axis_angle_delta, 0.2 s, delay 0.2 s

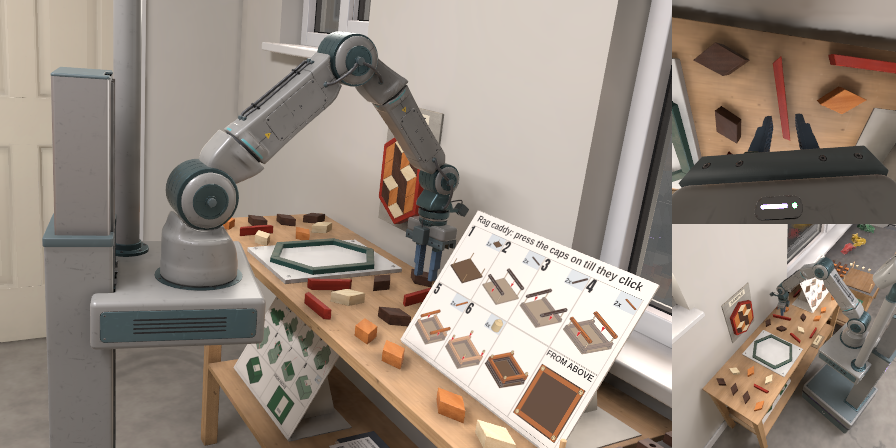R 582 110 70, -1 0 -100, 42 -91 -1, 32. Base. Camera -51 -1260 585, 28 92 -27, 96 -26 9

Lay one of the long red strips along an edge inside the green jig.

position: 0.6 0.8 -1.6; rotation: 0.43 -0.49 0.76 0.9
base: 0.0 0.0 0.0
